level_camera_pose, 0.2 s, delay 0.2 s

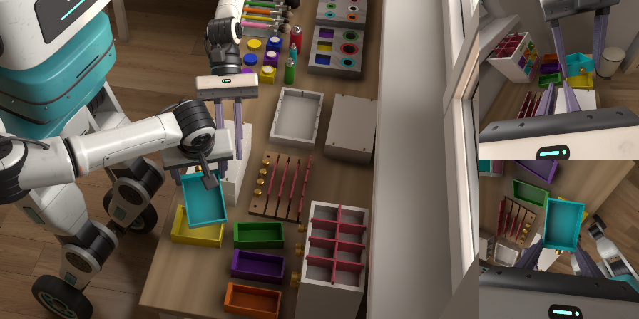R -78 946 762, -2 94 34, -98 4 -18, 77. L -15 944 815, 6 62 -79, -100 5 -3, 22. Base. Camera 1090, 0 76 65, 100 0 0
R480736440498594534402504482077 L496736454506562421400505497022 B500500500

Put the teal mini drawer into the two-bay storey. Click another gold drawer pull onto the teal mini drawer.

R462734455500598521418513444067 L521742468503594465401508512022
